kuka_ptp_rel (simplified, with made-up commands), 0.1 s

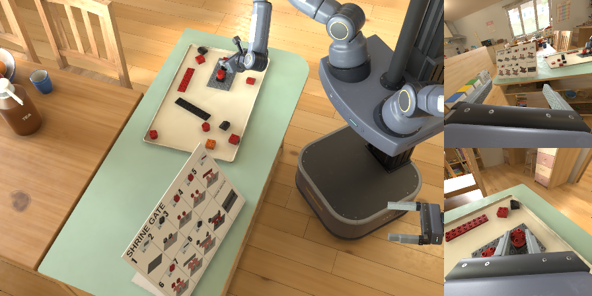R joints 59 61 48 116 47 -96 138, 419 -466 777, 19 -79 -58, -97 -23 0, 31. L joints 70 25 1 95 65 89 22, 385 479 986, 78 -61 -16, -62 -71 -33, 110. Torso joints 459. Base. Camera 979 804 2220, -20 -52 -83, -89 46 -7

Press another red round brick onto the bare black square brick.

R: PTP_REL {A1 0.02, A2 0.12, A3 -0.16, A4 -0.10, A5 -0.16, A6 0.10, A7 0.05}
R: GRIP(0.1)
